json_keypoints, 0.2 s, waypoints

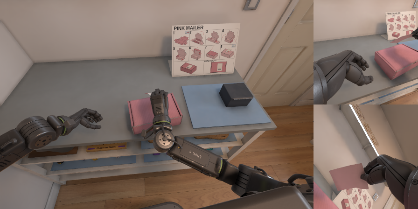R 533 -103 185, 88 -29 -37, 42 17 89, 0, tips 15 38 103, 18 45 105, 5 43 105, -10 36 100, -23 41 92. L 475 147 138, -2 -61 -79, -100 4 0, 24, tips 12 -20 105, 17 -57 105, 3 -57 105, -11 -58 102, -23 -59 92. Base. Head -11 50. Camera 128 -16 622, 62 -13 -77, -20 -98 0
{"right": {"points": [426.5, -67.7, 228.5, 528.3, -104.6, 175.8, 536.8, -101.1, 193.5], "thumb": [14.6, 37.6, 103.2], "index": [17.9, 45.3, 105.1], "middle": [4.5, 42.6, 105.3], "ring": [-9.8, 36.4, 100.3], "little": [-22.7, 40.9, 91.6]}, "left": {"points": [477.4, 221.2, 232.4, 452.6, 148.3, 137.8, 496.7, 146.6, 137.8], "thumb": [12.2, -20.5, 104.5], "index": [17.3, -57.2, 105.0], "middle": [3.4, -57.3, 104.9], "ring": [-10.5, -57.9, 102.1], "little": [-23.2, -59.4, 91.8]}, "base": [0.0, 0.0, 0.000], "head": [-0.200, 0.880]}

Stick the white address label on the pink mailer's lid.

{"right": {"points": [426.1, -65.4, 228.8, 528.0, -102.3, 176.2, 536.5, -98.8, 194.0], "thumb": [11.7, 61.6, 90.2], "index": [15.8, 26.3, 95.1], "middle": [4.3, 35.4, 101.5], "ring": [-9.9, 36.5, 100.4], "little": [-22.8, 40.8, 91.6]}, "left": {"points": [477.0, 223.6, 231.8, 452.2, 150.5, 137.3, 496.3, 148.8, 137.3], "thumb": [12.4, -20.7, 104.5], "little": [-23.2, -59.3, 91.8]}, "base": [0.1, -0.3, 0.000]}
